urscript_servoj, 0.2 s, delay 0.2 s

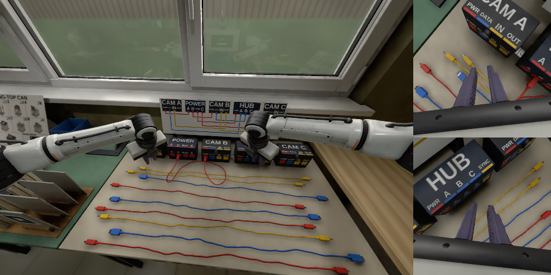R joints 90 26 -103 88 69 -85 114, 558 -184 96, 26 -29 -92, -74 -67 0, 23. L joints 74 45 -84 97 55 -90 100, 542 296 80, 26 28 -92, 74 -68 0, 23. Torso joints 288. Base. Camera 155 7 561, 76 7 -65, 9 -100 0
servoj([1.5731, 0.4519, -1.8037, 1.5402, 1.2046, -1.4893, 1.9827]) # right
rq_move(210) # right
servoj([1.2856, 0.7875, -1.4639, 1.6985, 0.9676, -1.5673, 1.7501]) # left
rq_move(210) # left
set_torso([0.288])
set_base([0.000, 0.000, 0.0000])

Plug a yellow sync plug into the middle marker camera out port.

servoj([1.5709, 0.6086, -1.8056, 1.5121, 1.2339, -1.5297, 2.1000]) # right
servoj([1.2634, 0.7323, -1.4412, 1.5967, 0.9670, -1.6489, 1.9396]) # left
